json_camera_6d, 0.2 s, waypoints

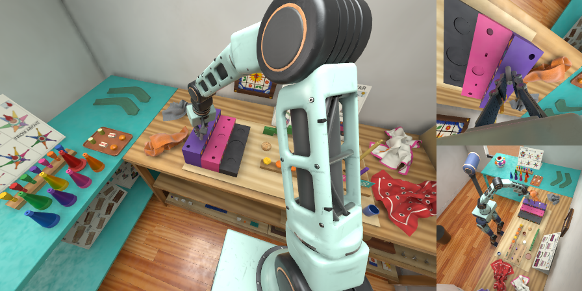R -80 -61 768, -11 39 92, -91 32 -25, 15. Base. Camera 751, 0 -62 -79
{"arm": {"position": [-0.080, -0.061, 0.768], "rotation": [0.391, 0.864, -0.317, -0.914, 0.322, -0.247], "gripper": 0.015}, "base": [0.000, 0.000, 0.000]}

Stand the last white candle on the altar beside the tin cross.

{"arm": {"position": [-0.080, -0.060, 0.769], "rotation": [0.391, 0.864, -0.317, -0.914, 0.322, -0.247], "gripper": 0.032}, "base": [0.000, 0.000, 0.000]}
